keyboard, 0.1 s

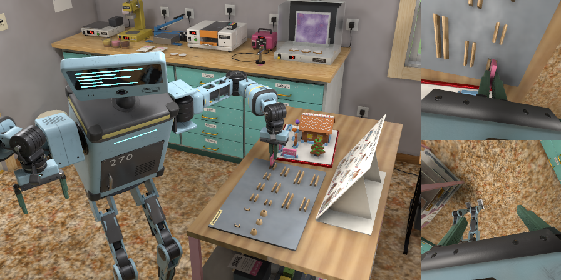R -524 751 1008, 0 100 0, -83 0 -56, 110. L 229 946 1538, 0 100 -1, -91 0 42, 7. Base. Camera 1012, -2 49 87, 100 4 0

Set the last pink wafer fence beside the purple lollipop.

L> d6 r13 w15 x7
